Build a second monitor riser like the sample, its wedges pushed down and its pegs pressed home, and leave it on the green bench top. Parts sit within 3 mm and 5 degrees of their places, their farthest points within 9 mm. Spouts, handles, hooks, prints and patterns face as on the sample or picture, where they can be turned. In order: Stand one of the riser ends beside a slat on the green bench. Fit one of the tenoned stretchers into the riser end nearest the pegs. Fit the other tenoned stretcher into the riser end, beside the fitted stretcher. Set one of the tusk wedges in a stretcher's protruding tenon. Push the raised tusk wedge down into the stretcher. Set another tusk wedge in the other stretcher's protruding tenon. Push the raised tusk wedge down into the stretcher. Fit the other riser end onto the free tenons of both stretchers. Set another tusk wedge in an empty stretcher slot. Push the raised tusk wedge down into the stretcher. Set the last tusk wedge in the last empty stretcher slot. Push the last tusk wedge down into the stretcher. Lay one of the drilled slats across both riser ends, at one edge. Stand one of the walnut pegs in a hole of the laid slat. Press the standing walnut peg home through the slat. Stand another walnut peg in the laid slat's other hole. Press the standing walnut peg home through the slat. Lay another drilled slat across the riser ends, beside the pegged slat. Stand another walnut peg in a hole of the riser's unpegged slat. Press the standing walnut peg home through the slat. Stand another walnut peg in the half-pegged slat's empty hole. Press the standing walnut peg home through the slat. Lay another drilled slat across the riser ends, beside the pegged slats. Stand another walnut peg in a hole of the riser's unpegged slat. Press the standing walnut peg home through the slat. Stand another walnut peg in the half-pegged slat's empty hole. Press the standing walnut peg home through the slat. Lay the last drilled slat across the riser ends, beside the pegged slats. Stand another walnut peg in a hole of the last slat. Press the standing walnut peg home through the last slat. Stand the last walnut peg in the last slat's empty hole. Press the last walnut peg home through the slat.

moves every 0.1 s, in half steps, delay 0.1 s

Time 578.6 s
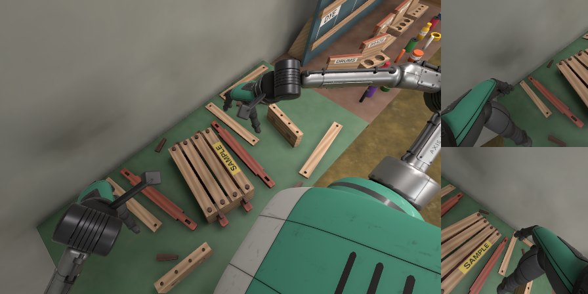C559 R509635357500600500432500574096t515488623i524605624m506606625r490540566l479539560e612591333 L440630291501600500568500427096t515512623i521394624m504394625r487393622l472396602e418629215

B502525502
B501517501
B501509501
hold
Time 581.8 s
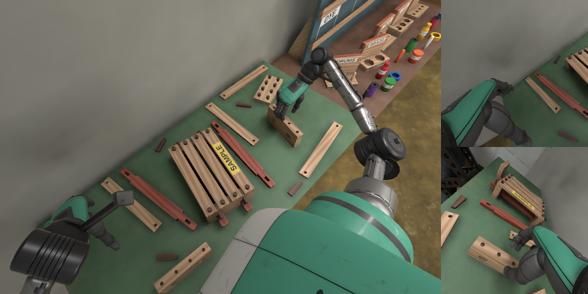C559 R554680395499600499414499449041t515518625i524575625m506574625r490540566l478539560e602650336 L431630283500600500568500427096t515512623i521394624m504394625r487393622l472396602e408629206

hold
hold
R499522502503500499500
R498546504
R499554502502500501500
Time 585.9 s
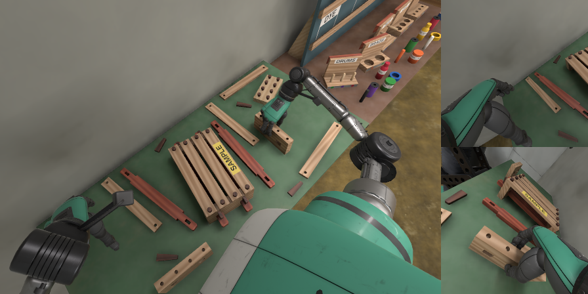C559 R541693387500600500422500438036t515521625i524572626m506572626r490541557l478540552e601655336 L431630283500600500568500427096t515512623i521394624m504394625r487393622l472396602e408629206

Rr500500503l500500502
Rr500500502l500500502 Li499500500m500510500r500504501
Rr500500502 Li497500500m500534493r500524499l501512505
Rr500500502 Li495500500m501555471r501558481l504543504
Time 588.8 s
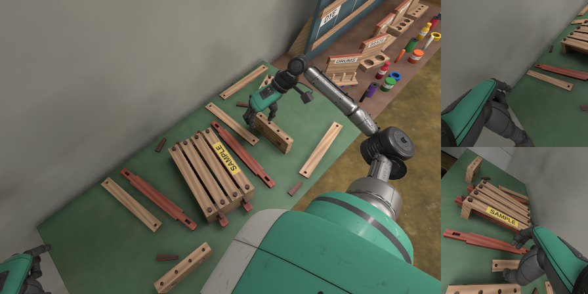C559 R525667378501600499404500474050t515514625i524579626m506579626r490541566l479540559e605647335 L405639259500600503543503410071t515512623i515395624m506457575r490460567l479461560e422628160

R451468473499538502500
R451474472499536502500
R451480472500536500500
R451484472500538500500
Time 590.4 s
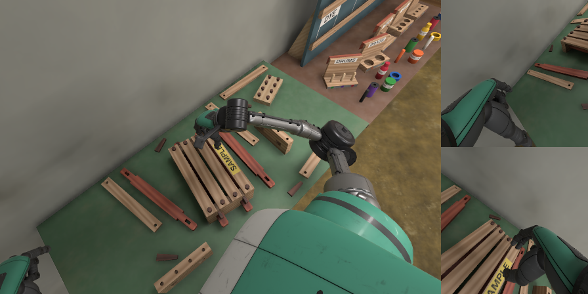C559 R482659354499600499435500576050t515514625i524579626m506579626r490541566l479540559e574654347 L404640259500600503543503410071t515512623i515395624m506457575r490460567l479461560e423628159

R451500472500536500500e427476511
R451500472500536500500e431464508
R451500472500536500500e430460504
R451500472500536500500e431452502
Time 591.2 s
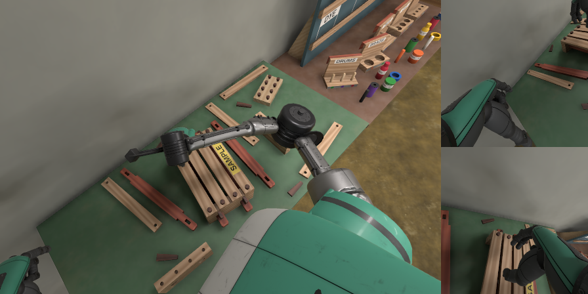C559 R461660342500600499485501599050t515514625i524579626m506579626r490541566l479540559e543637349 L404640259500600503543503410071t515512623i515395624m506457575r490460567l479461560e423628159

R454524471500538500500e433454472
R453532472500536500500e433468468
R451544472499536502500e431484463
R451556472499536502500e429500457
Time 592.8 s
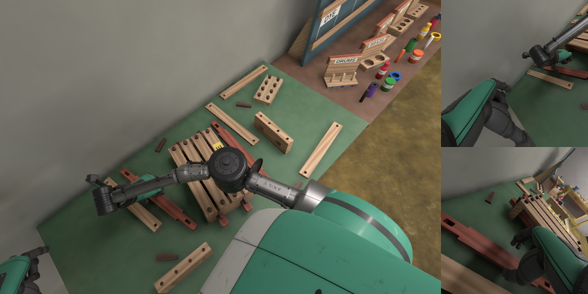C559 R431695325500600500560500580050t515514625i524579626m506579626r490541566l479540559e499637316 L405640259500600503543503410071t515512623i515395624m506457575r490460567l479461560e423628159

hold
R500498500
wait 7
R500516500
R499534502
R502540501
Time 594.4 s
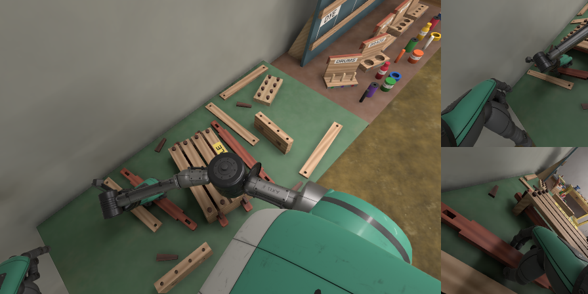C559 R431704326500600500559500580044t515518625i524576626m506577626r490541566l479540559e499641315 L405640259500600503543503410071t515512623i515395624m506457575r490460567l479461560e423628159

Rt500505500i500494500m500494500
Ri500494500m500494500
Rt500504499i500498499m500498499
Rt501512497i499495499m500495498r500500498l500500499
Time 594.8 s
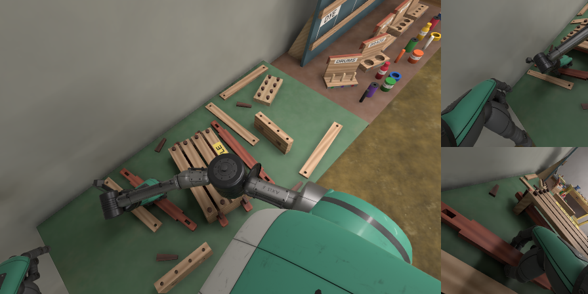C559 R431704326500600500559500580035t515521625i524571626m506571626r490541566l479540559e499642315 L405640259500600503543503410071t515512623i515395624m506457575r490460567l479461560e423628159

Rt502520495i499492498m500492497r500500497l500500497
Rt502521495i499490498m500491497
Rt502521494i499489497m500489496r500500497
R500482500r500500497l501501498
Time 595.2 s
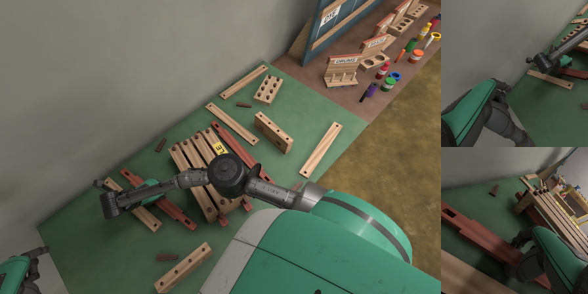C559 R431704326500600500559500580033t515523624i524571626m506571626r490540563l479540557e499642315 L404640259500600503543503410071t515512623i515395624m506457575r490460567l479461560e423628159

R500458500l501501498
R500434500r500500497l501501498e502462510
R500414500l500500498e502452510
R502402501r500501497l500500498e502450510
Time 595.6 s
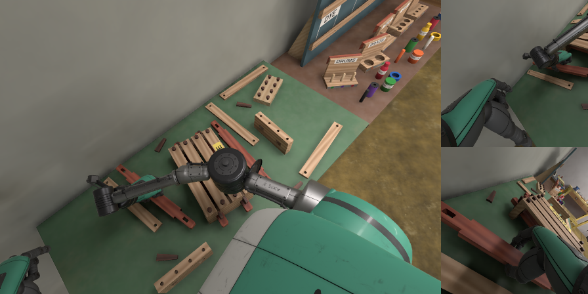C559 R431694326500600500559500580032t515523624i524570625m507570625r490541560l479541554e499637316 L404640259500600503543503410071t515512623i515395624m506457575r490460567l479461560e423628159

R502400501e503438503
R500410500r500501498l500501498e502434496
R500428500e500442491
R501458498e501466494
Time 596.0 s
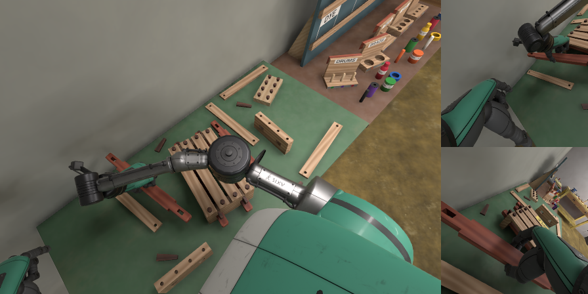C559 R431674325500600500559500580032t515523624i524570625m507570625r490541557l479541552e500624317 L405640259500600503543503410071t515512623i515395624m506457575r490460567l479461560e423627159

R500480500r500501499
hold
hold
hold
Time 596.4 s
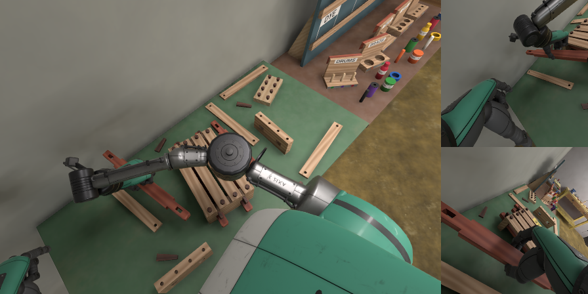C559 R431670326500600500559500580032t515523624i524570625m507570625r490542556l478542551e500620316 L404640259500600503543503410071t515512623i515395624m506457575r490460567l479461560e423628159

B499497500
B495490500
B489480500
B483470500
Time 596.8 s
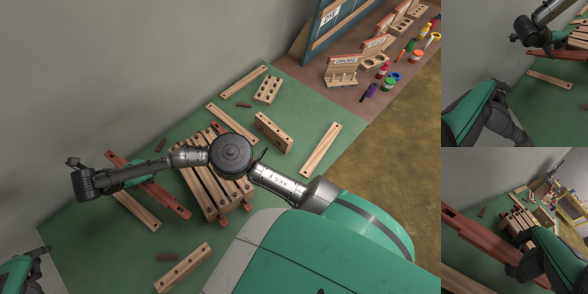C559 R432671326500600500559500580032t515523624i524570625m507570625r490542556l478542551e502620317 L405640259501600503543503410071t515512623i515395624m506457575r490460567l479461560e424628159

B478461500
B476456500
B475455500
B476457500
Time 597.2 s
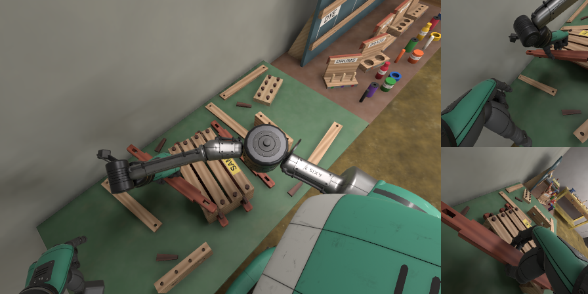C559 R454670331500600500559500580032t515523624i524570625m507570625r490542556l478542551e519620321 L427640265500600503543503410071t515512623i515395624m506457575r490460567l479461560e442628164

B479461500
B483469500
B488479500
B494489500
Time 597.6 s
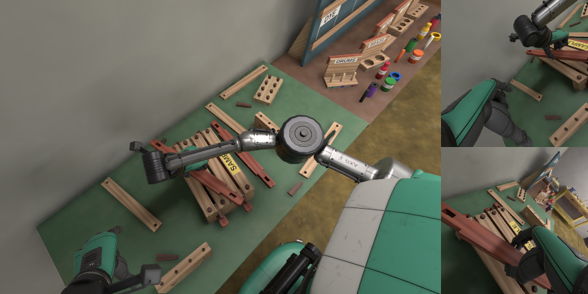C559 R470670336500600500559501580032t515523624i524570625m507570625r490542556l478542551e538620326 L443639269500600503543503410071t515512623i515395624m506457575r490460567l479461560e461628169

hold
hold
hold
hold
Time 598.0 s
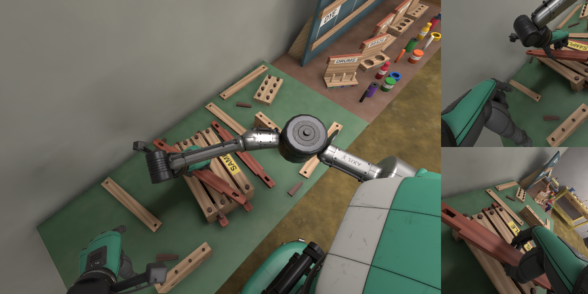C559 R472671336500600500559500580032t515523624i524570625m507570625r490542556l478542551e541620327 L445640270500600503543503410071t515512623i515395624m506457575r490460567l479461560e464628169

hold
hold
hold
hold
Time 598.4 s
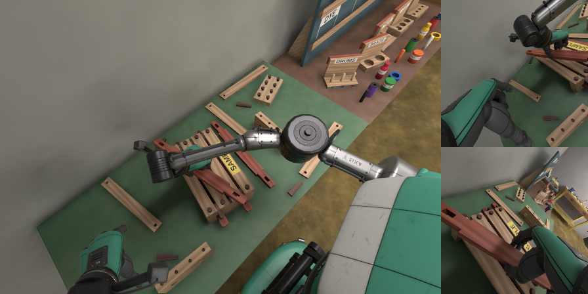C559 R473670336500600500559500580032t515523624i524570625m507570625r490542556l478542551e541620327 L446640270500600503543503410071t515512623i515395624m506457575r490460567l479461560e464628169

hold
hold
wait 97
Le497506501
hold
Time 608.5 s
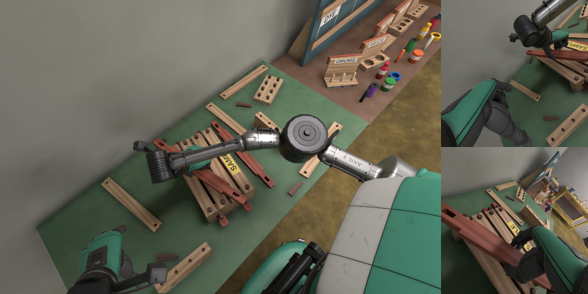C559 R472670336500600500559500580032t515523624i524570625m507570625r490542556l478542551e541620327 L446640270500600503543503410071t515512623i515395624m506457575r490460567l479461560e464628169

Le499502502
Le500500500
Le499500502
L502500501e499502502
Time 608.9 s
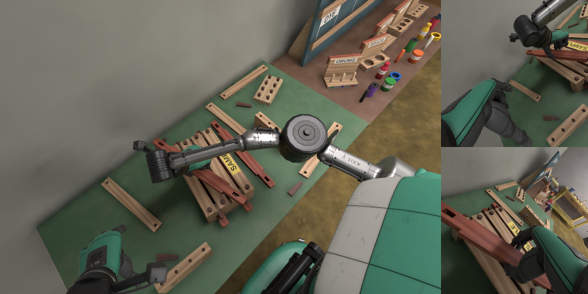C559 R472670336500600500559500580032t515523624i524570625m507570625r490542556l478542551e541620327 L445640270500600503543503410071t515512623i515395624m506457575r490460567l479461560e463628170

Re501500498 Le470588552
Le463618573
Le470640583
Le482636584
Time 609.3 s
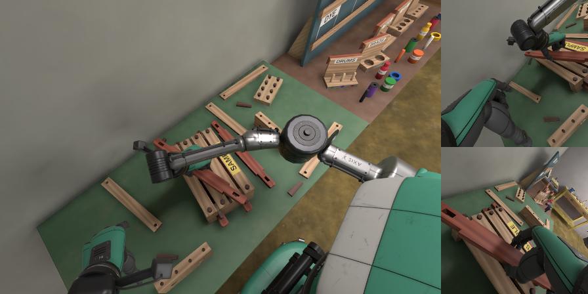C559 R472670336500600500559500580032t515523624i524570625m507570625r490542556l478542551e541620327 L447638272498600502540503409071t515512623i515395624m506457575r490460567l479461560e460634176

Le492594577
Le493562576
Rt502520495i500490498m498489497r499501499 Le496554577
Le501544571
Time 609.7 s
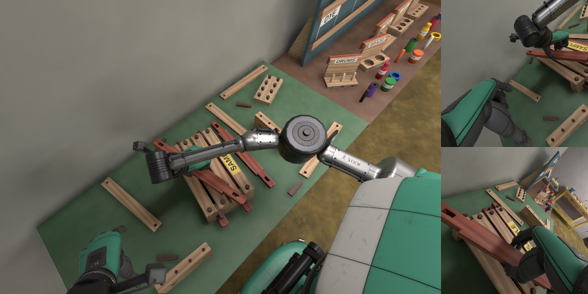C559 R472671336500600500559500580032t515523624i524570625m507570625r490542556l478542551e541621327 L445640270501600504544504410071t515512623i515395624m506457575r490460567l479461560e457657192

L502500501
Le500506515
hold
hold
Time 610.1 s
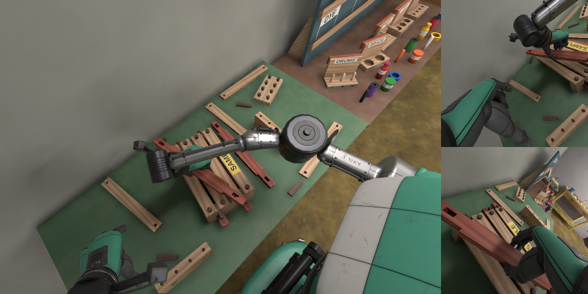C559 R472671336500600500559500580032t516523624i525570625m505570626r490543556l478542551e541621327 L446640270500600504544503410071t515512623i515395624m506457575r490460567l479461560e458663202

hold
R522498519500492500500 L515504520501500498500t500498501i500508502e498488490
R543498541500484500500e549476561 L531510544503500493500t500493502i500513502e493476482
R564498562500478500500e572468578 L544516568505498489500t500488501i500516501e489470484
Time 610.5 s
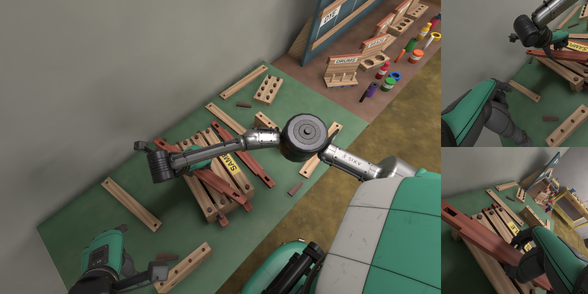C559 R474670337500600500557500582032t516523624i525570625m505570626r490543556l478542551e543620330 L447640271501600504543503410070t515512623i515396624m506457575r490460567l479461560e457662201

R578500570500474500500e588476583 L554522581508496488500t500487501i500512500e487468494
R583498574500472500500e600482580 L556524584508496486500i500510500e490482517
R581498573498472499500e603486568 L556526584509496484500t500495499i500505500e495506546
R582498572498472499500e608486557 L558526585511496485500t500496499i500504500
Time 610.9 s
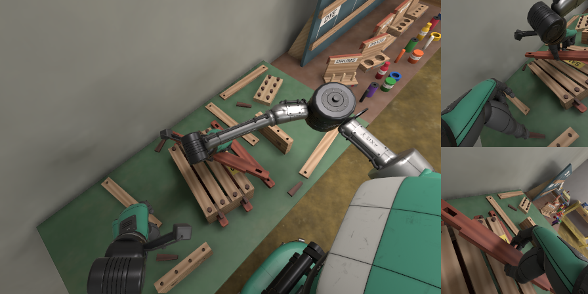C559 R489671352500600500541500591032t516523624i525570625m505570626r490543556l478542551e562615347 L458645287509599508546503411047t515497626i515414625m506457575r490460567l479461560e455656202

R582500572501472498500 L558528585510496487500t500492499
R581498573501472498500 L556526584510496487500t500492500i500511499m500500499r500500499l500500499
R583498574500472500500 L556530584508494486500t500501500i500501500
R584496572500472500500e618508520 L556530584508494486500t500498500i500498500
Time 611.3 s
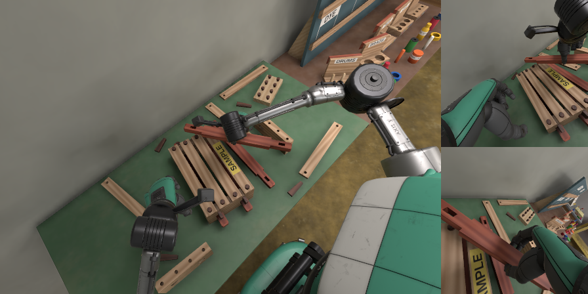C559 R507671368500600500521500598032t516523624i525570625m505570626r490543556l478542551e586613358 L470651306520597515548503413037t515490624i515420625m506457574r490460566l479461560e456661216

R584498572500472500500e617508508 L556530584510496487500t500499500
R581498573500472500500e615514499 L555532584510496487500m500500501l500500501
R581496573500472500500e610520490 L554532581508496486500
R584498572501472498500t500521495i498490498e604526483 L554534581508496486500
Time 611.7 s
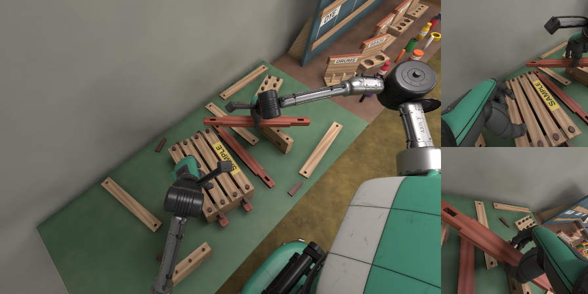C559 R525671384500600500499500600032t516523624i525570625m505570626r490543556l478542551e611616360 L483658325529593521552503415037t515489625i515418625m506457574r490460566l479461559e461666230

R584498572503472499500e598528478 L555534582510496487500
R581498573502472501500e589528472 L555536582510494487500
R581498573500472500500 L553538583508494486500
R584496572500472500500 L551538582508496488500
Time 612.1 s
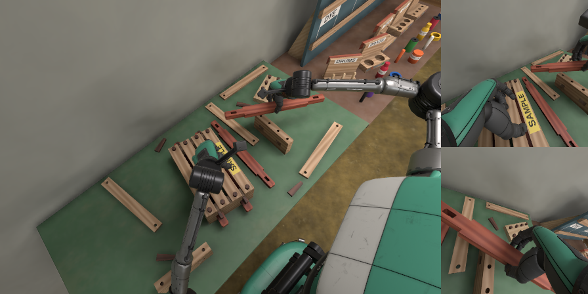C559 R543671400500600500478500598032t515523624i524570626m505570626r490543556l478542551e633622355 L496665343538588528555503416036t515489625i515418625m506457575r490460566l479461560e468671242

R584498572500472500500 L552540580508496488500e532504541
R583498574501472498500 L552542580510494487500e525496537
R581500573501472498500 L550542579510494487500e535502540
R580508571500470500500 L550544579508496486500e548510544
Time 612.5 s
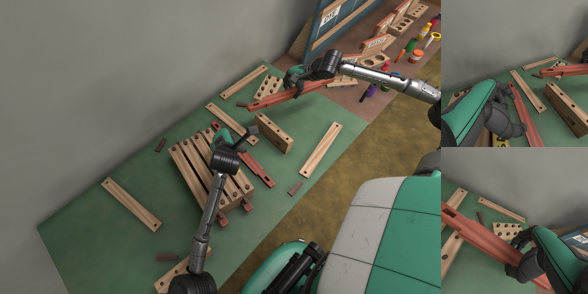C559 R561671416500600499458501591032t515523624i524570626m505570626r490543556l478542551e644627349 L508673361545583533558502418036t515489625i515418625m506457575r490460566l479461560e476672252

R579520568502472501500 L552544580508496486500e555508544
R563548555502478501500 L552544580508494486500e548494545
R543576537501486498500 L549544577509494489500e533476543
R516590514501492498500 L538552563509496491500e521472536
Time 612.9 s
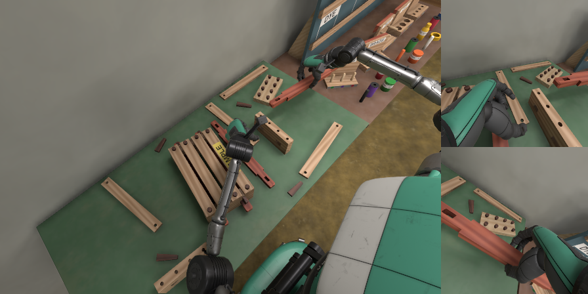C559 R578676430500600499441500581032t515523624i524570626m505570626r490543556l478542551e647629347 L520683379552576539560500420036t515489625i515418625m506457575r490460566l479461560e486672262

R495588496 L526558545505496494500e515478526
R480570482 L517558525e507482518
R474544475 L510552513501498498500e501484512
R481518483 L502530505e498490504
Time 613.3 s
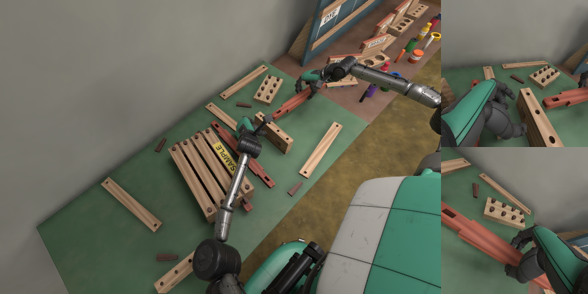C559 R578695431500600500438501579032t515523624i524570626m505570626r490543556l478542551e646631348 L528695390555572542561500421036t515489625i515418625m506457575r490460566l479461560e490667268

L498510499
hold
hold
hold
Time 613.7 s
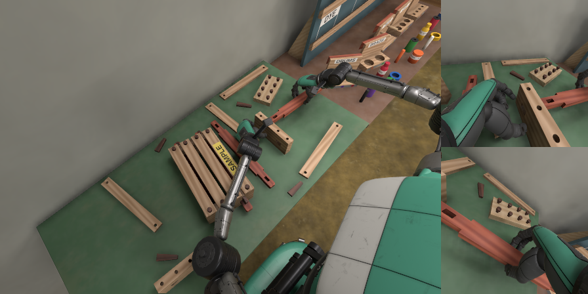C559 R576697429501600500438500579032t515523624i524570626m505570626r490543556l478542551e646631349 L528699390555572543562500421036t515489625i515418625m506457575r490460566l479461560e490665269

Ri498489497m501490496
hold
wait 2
R493498492 L504500502
R484498486501500503500 L507500503e500490504
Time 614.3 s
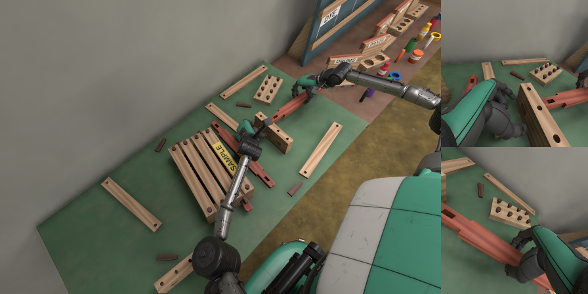C559 R576697429501600500438500579032t514523624i523570625m506570625r490543556l478542551e646631349 L528699390555572543562500421036t515489625i515418625m506457575r490460566l479461560e490666269

R482498486 L509500504e499486506
R483498488 L507500503e499488506
R485498489 Le498494504
R485498489
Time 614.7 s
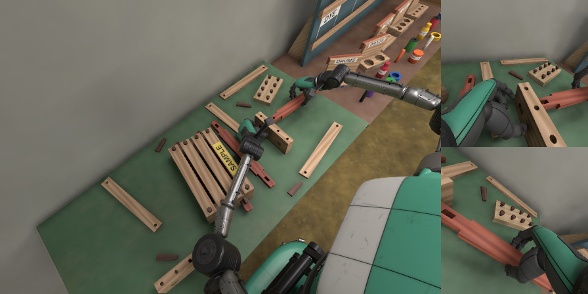C559 R572697427499600500438499579032t514523624i523570625m506570625r490543556l478542551e646631349 L530699391555572543562500421036t515489625i515418625m506457575r490460566l479461560e490663270

R486498487
R486498487
R491498491
hold
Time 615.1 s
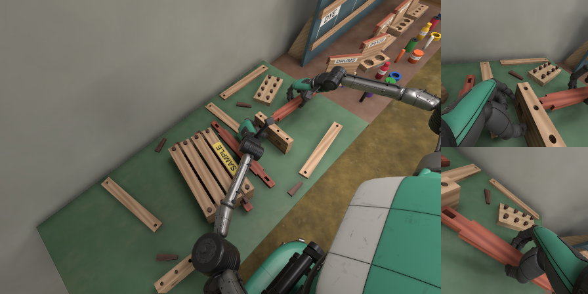C559 R569697424499600500438499579032t514523624i523570625m506570625r490543556l478542551e645631349 L530699391555572543562500421036t515489625i515418625m506457575r490460566l479461560e490663271

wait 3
Lt501499499
L503498499
hold
Lt501500500
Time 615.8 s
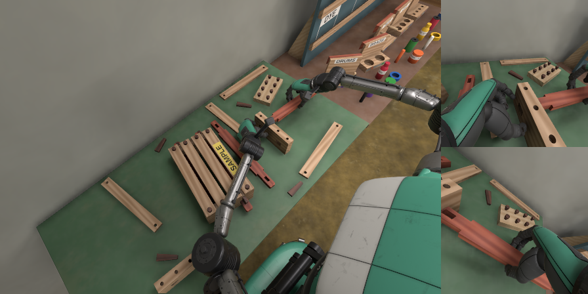C559 R569697424499600500438499579032t514523624i523570625m506570625r490543556l478542551e645631349 L530699391555572543562500421036t515488624i515418625m506457575r490460566l479461560e490663271

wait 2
R499498497
R494498495498498499500t503521495 Lt501501501
R485498489
R478498481
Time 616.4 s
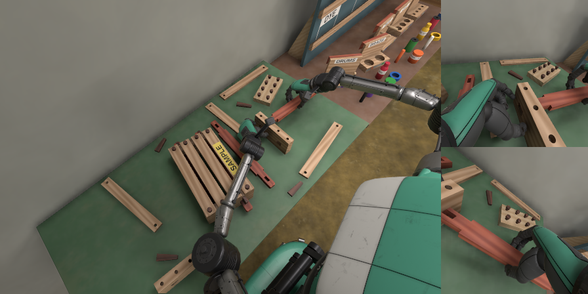C559 R568697424500600499438500578032t514523625i523570625m506570625r490543556l478542551e645631349 L530699391555572543562500421036t515488624i515418625m506457575r490460566l479461560e490663271

R475498478
R473498477
R473498477499500502500
R474498480
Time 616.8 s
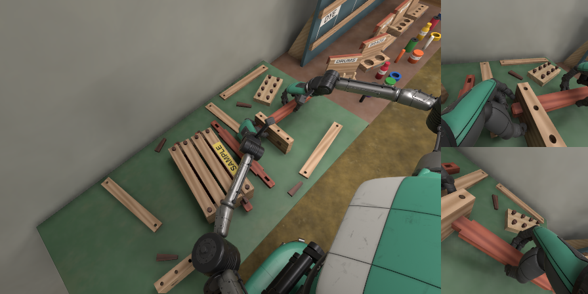C559 R563697420500600499438500578032t515523625i523570625m506570625r490543556l478542551e644631350 L530699391555572543562500421036t515489625i515418625m506457575r490460566l479461560e490663271

R479498484
R486498487
R493498492
hold
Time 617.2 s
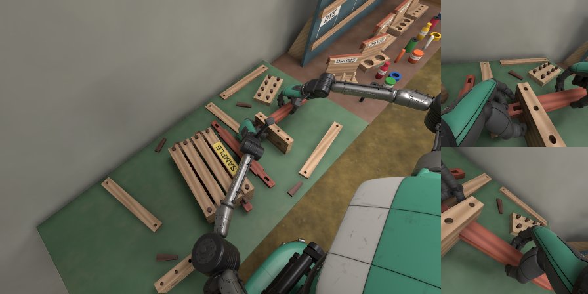C559 R559697416499600499438500578032t514523625i523570625m506570625r490543556l478542551e643631350 L530699391555572543562500421036t515489625i515418625m506457575r490460566l479461560e490663270

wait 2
Li501499501
R499498497500500500500
Rt505522494m500491497e502508496 Lt502500499
hold
Re502514496 Li501499500
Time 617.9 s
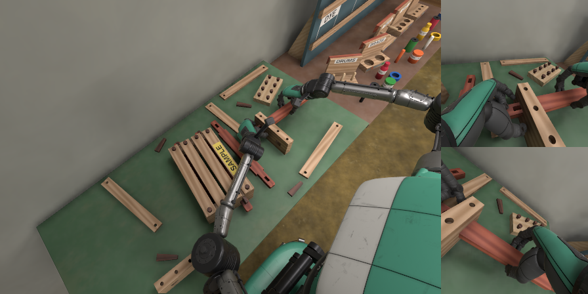C559 R559697416500600499438500578032t514523624i523570625m506570625r490543556l478542551e643631350 L530699391555572543562500421036t514489624i515418626m506457575r490460566l479461560e490663270

R498496499 Lt503500500
Re502516496 Lt502495500i501502499m500500499l500500499
Lt502490500i501508499m500500497r500499498l500500498
Re501512498 Lt501486500i501513499r500500497l501500497
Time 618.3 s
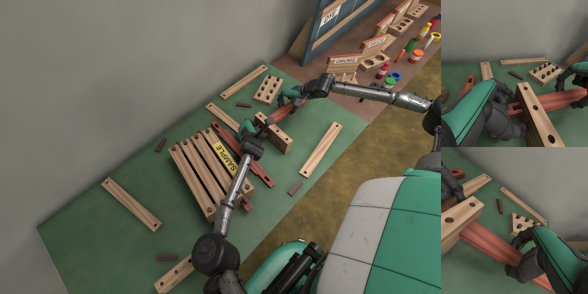C559 R559697416499600499438500578032t514523624i523570625m506570625r490543556l478542551e643634350 L530699391555572543562500421036t514488624i515417626m506457575r490460566l479461560e490663270

Re501516498 Lt501492500i500509499m500500497r500500497
Lt501499500i500502500m500500497r500500497l501499497
R496496498e502516496 Lt501504500i500497500m500500497r500500497
Re502518496 Lt501505501i500495501m500500497l500500498
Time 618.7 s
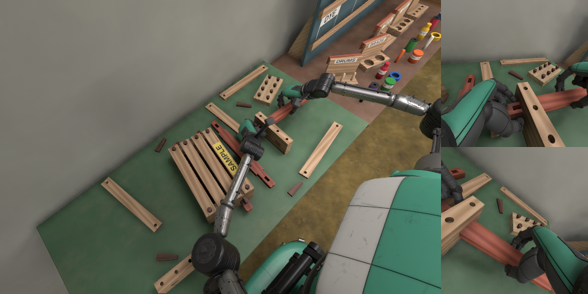C559 R559698416500600499438501578032t514523624i523570625m506570625r490543556l478542551e644636350 L530699391555572543562500421022t514479624i515427625m506457571r490460562l479461557e490663270

Re502518496 Lt501506501i500495501m500499498r499499499l500499499
Re502518496 Lm500499500
Re499520497 Lt502504500i501497500m500500502r500499501l500500501
R498498499e500524496 Li500497500r500500502l500501502
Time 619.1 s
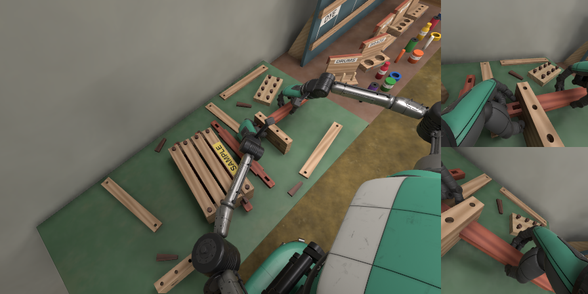C559 R559697416499600499438500578032t514523624i523570625m506570625r490543556l478542551e644640349 L530699391555572543562500421028t513483624i515423625m506456568r490459560l479460555e490663270

Re497526497 Lt502503500m500500502r500500503l500501502
Re498528495 Li500497500m500500502l500500502
hold
Lt502502500m500500502r500500501
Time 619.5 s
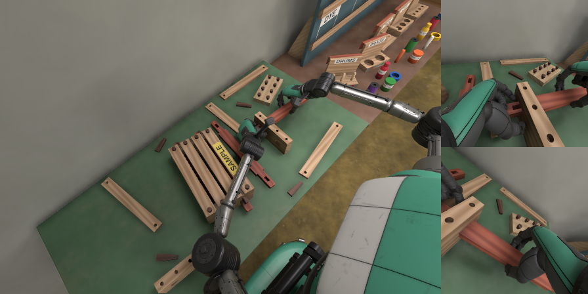C559 R559697416499600499438500578032t514523624i523570625m506570625r490543556l478542551e644646348 L530699391555572543562500421031t513485624i514421625m506456570r490459563l478460557e490663270

hold
Ll501501501
hold
L501500498r500500501
R502504501498500505500 L496500494
R504510502494500508500t503514497i500493499m500494499 L491494490e481492494
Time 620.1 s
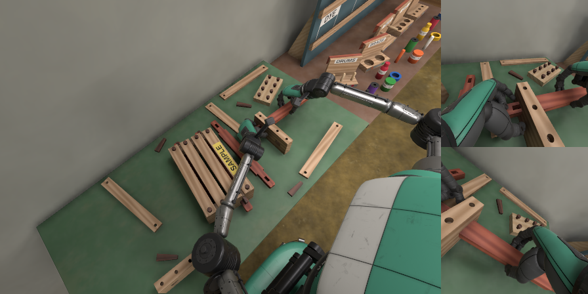C559 R559697416499600499438500578032t514523624i523570625m506570625r490543556l478542551e644646348 L530699391555572543562500421033t513486624i514420625m506456572r490459564l479461558e490663270

R507512503491500509500t500503500i500498500m500498500 L488478488499498502500m500500502r500500501l500500501e470472498
R506508505491500509500t499499500i500501500m500501500 L488458488496498505500t500502500i500499500e466454502
R504504502t499499500i499501500m500501500 L485442485495500506500e467448501
Rt500499500i499502500m500502500 L478436475494502508500i500499500e460454491
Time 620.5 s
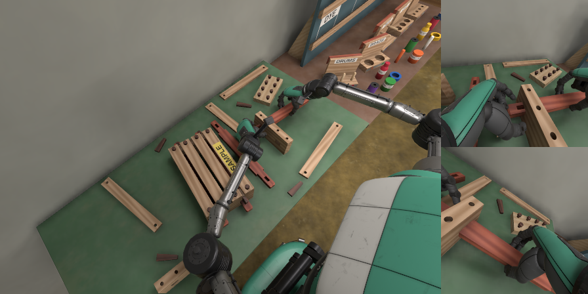C559 R559700417492599493438500578035t515521625i524571626m506571626r490543556l478542551e644646348 L528695389553573543562500422035t515487624i515419625m506456574r490459565l479461559e485658270

Rt500498500i500503500m500503500 L462440452495506511500e445462471
R500492500t500494500i500506500m500506500r500499502l500499502 L448448435495508511500e432472450
R498470499t500495500r501497503l500499504 L443450426496510509500e430472440
R494450493500506500500t500499500i500501500m500502500r500498506l500499503 L442454424496510509500e435474434
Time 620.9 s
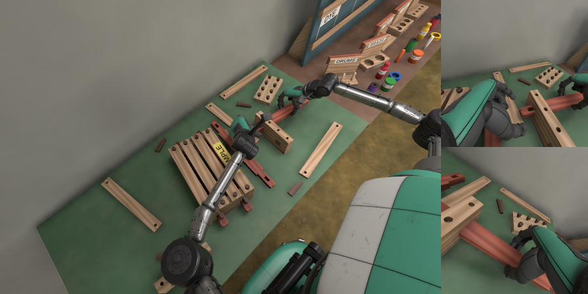C559 R559699417492599493438500578041t514518625i523575626m506574626r490543556l478541551e644646348 L520682379549578539560502420036t515489624i515418625m506456574r490459565l479461559e473649264

R482436481500518500500t501498500i501502500m500503500r500499504l501499505 L441456421498510510500e440474429
R469434471501528498500 L439460420498512510500e446474425
R462444463499532497500r500500502l501499504 L437470419496512509500e452476422
R459452464499536497500r500500502 L436472419495510511500e458478418
